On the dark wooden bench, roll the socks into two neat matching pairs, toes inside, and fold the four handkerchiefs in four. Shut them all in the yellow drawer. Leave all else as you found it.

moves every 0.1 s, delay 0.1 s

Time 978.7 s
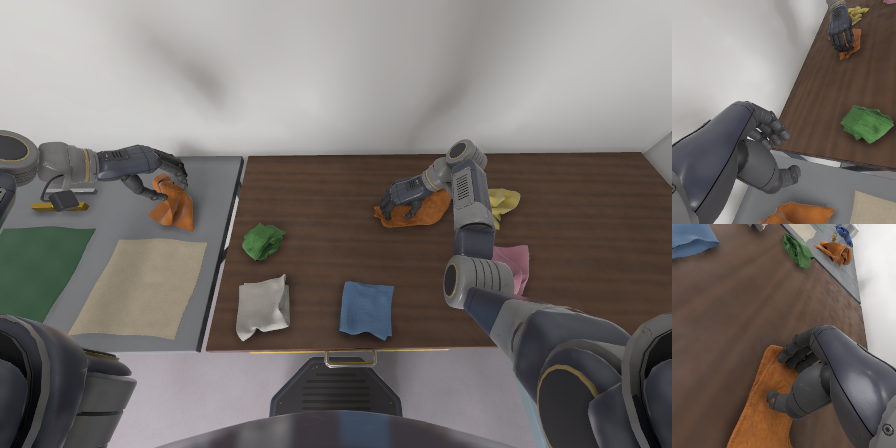C557 R546663361498600500400498499040t516519624i521574625m504574625r488575622l472577609e562614291 L410617348519597515424524440036t515479624i521428625m504428625r488428622l472426609e378581251 E500557

hold
Rt498499501
Ri500500501
hold
hold
Rt498498500
hold
Ri500501500
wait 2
Rt499505500i500493500m500495501r500495500l500495500
Rm500495500
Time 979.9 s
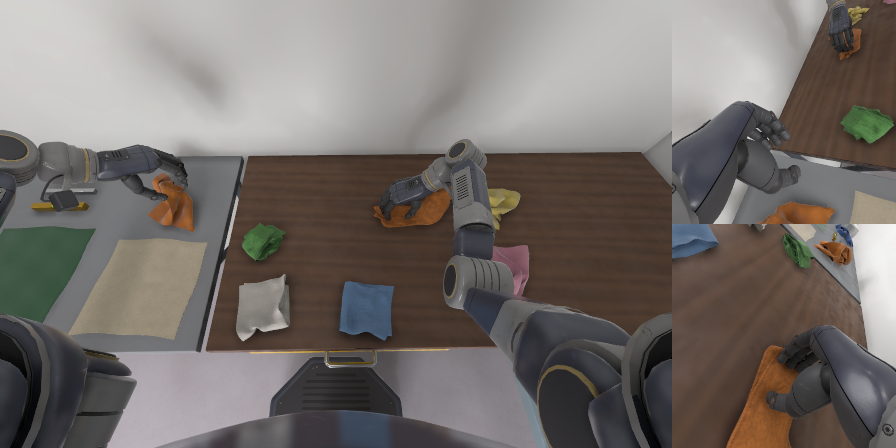C557 R546663361498600500400498500038t515520625i521573626m504573625r488573622l472575609e562614291 L410617348519597515424524440036t515479624i521428625m504428625r488428622l472426609e378581251 E500557

Rt500506500i500493500m500495500r500495500l500495500
R501504498t500506500i500492500m500494500r500495500l500495500
R501504498t500506499i500492499r500495500l500495500
Rt500506499i500492499m500495500r500495500l500495500
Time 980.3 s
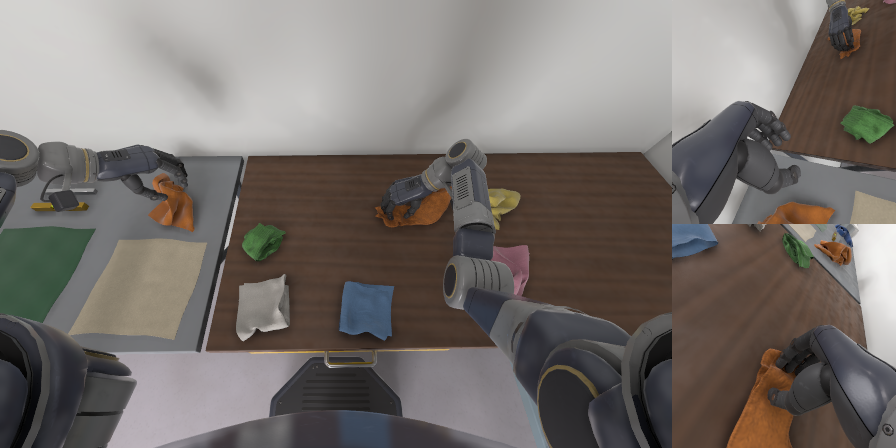C557 R546663361498600500400498500025t515525625i521563626m504566626r488566622l472568609e562614290 L410617348519597515424524440036t515479624i521428625m504428625r488428622l472426609e378581251 E500557

Rt500506500i500493500m500494500r500495500l500495500
Ri500495500m500495500r500495500l500495500
Rt500505500i500494500m500495500r500495500l501495500
Rt500507500i500493500m500495500r500495500l501495500
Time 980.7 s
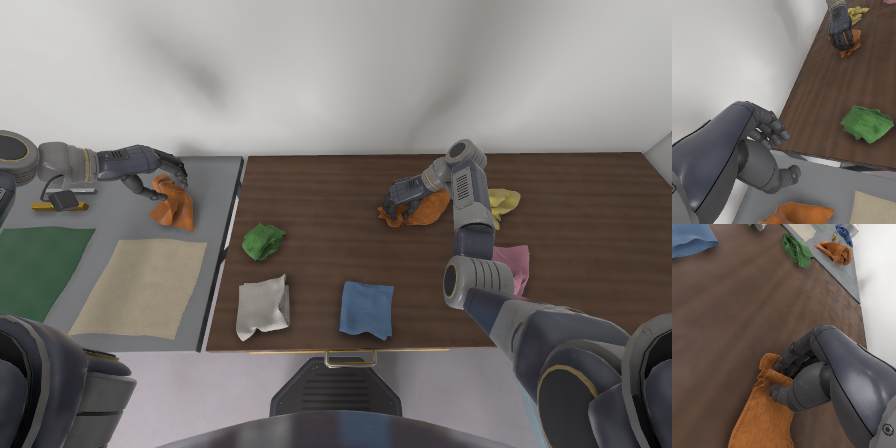C557 R546663361498600500400498500014t515529625i521556626m504559625r488560622l472562609e562614291 L410617348519597515424524440036t515479624i521428625m504428625r488428622l472426609e378581251 E500557

Rt500507499i500493499m500495500r500495500l500495500
Rt500507499i500492498m500495500r500495500l500495500
Rt500507499m500494499r500495500l500495500
R501504498t500502500m500494500r500495500l500495500
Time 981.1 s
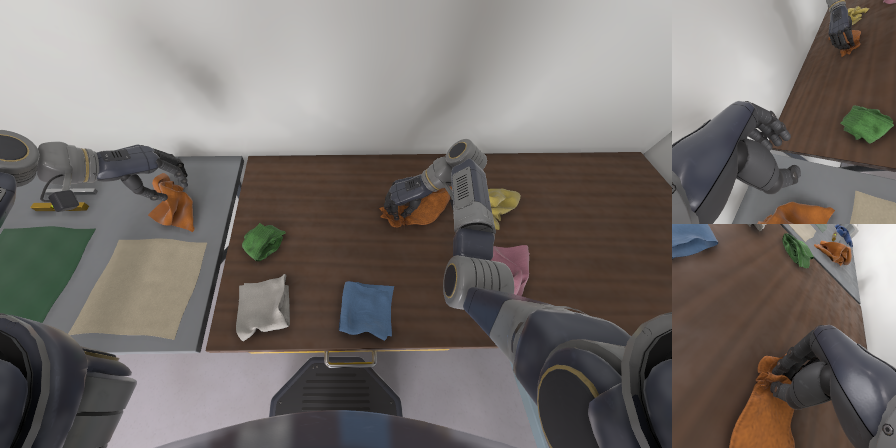C557 R546663361498600500400498500004t515533625i522550626m504554626r488554622l472556609e562614290 L410617348519597515424524440036t515479624i521428625m504428625r488428622l472426609e378581251 E500557

Rm500495500r500495500l500495500
Rm500494500r500494500l500495500
Rt502519494i499491496m500496497
Rt504533486i498484493m501493495
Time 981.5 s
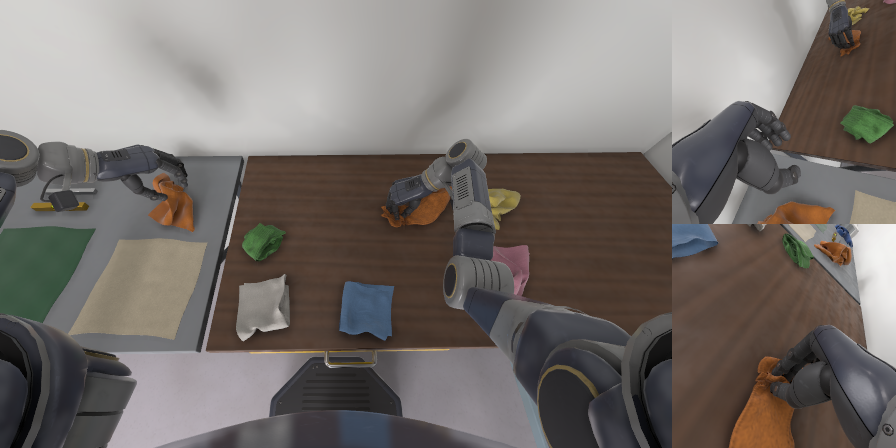C557 R546663361498600500400498499001t515533625i522549625m504549626r488547622l472550609e562614291 L410617348519597515424524440036t515479624i521428625m504428625r488428622l472426609e378581251 E500557

Rt506544477i497478489m501490493
Ri497477488
hold
Ri497476488
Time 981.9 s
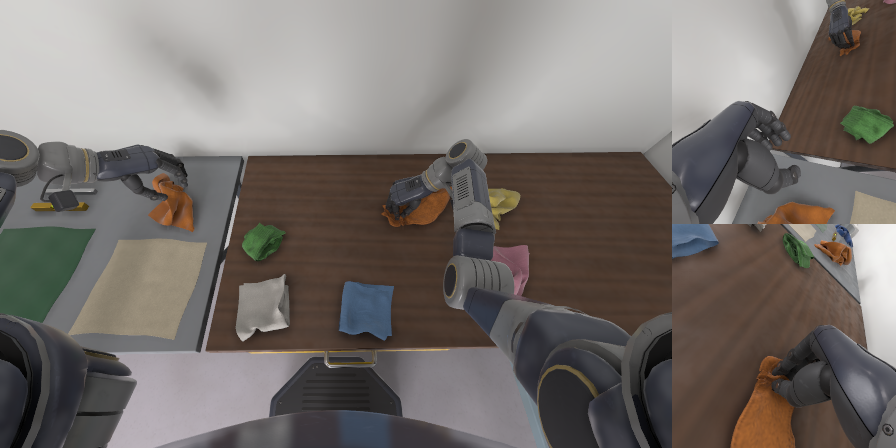C557 R546663361498600500400498500000t515536624i521550626m503550625r488547622l472549609e562614291 L410617348519597515424524440036t515479624i521428625m504428625r488428622l472426609e377581251 E500557

Rt506541478m502488494
R500504498
hold
Ri496476487
R501505498
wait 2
